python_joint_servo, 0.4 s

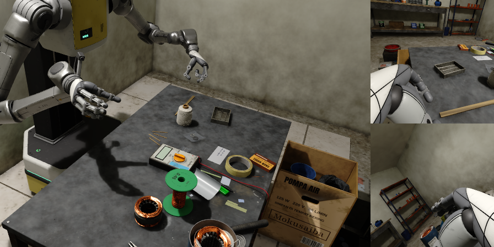R joints -13 36 -6 141 -35 -59 132, 502 -406 255, 96 19 -19, 24 -94 24, 104, tips 9 -10 133, 25 112 135, 7 113 135, -11 113 131. L joints 0 49 -13 132 50 -57 54, 512 247 67, 0 -62 -79, -100 0 0, 20, tips 15 -24 122, 17 -74 124, 7 -47 80, -11 -44 72. Torso joints 467. Camera 1001 -1098 752, -29 78 -55, 90 41 11
right.servo_j([-0.223, 0.628, -0.111, 2.455, -0.615, -1.036, 2.303])
right.gripper.move(0.104)
right.move_thumb(0.009, -0.010, 0.133)
right.move_index(0.025, 0.112, 0.135)
right.move_middle(0.007, 0.113, 0.135)
right.move_ring(-0.011, 0.113, 0.131)
left.servo_j([0.003, 0.863, -0.222, 2.312, 0.871, -1.002, 0.949])
left.gripper.move(0.020)
left.move_thumb(0.015, -0.024, 0.122)
left.move_index(0.017, -0.074, 0.124)
left.move_middle(0.007, -0.047, 0.080)
left.move_ring(-0.011, -0.044, 0.072)
torso.move(0.467)

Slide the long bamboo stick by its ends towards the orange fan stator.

left.servo_j([0.017, 0.836, -0.249, 2.296, 0.840, -1.002, 0.950])
left.gripper.move(0.018)
left.move_thumb(0.015, -0.027, 0.122)
left.move_middle(0.007, -0.047, 0.081)
